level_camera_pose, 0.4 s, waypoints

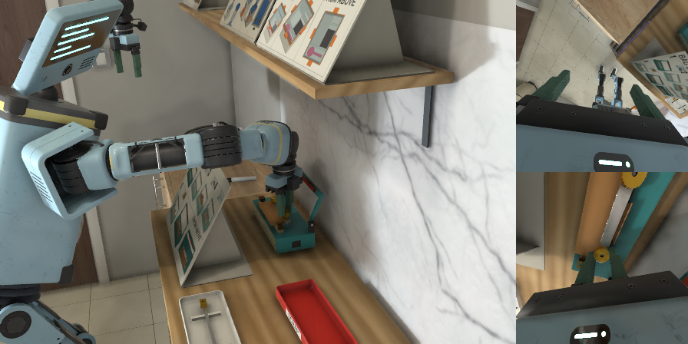R 42 704 1423, -1 100 0, 69 0 73, 26. L -443 344 1774, 0 100 0, 67 0 -75, 110. Base. Camera 799, -2 38 93, 100 5 0
R511676606499600500569500573026 L389586694500600500567500425110 B500500500

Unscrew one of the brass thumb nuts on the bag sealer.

R510676606499600501480499598000
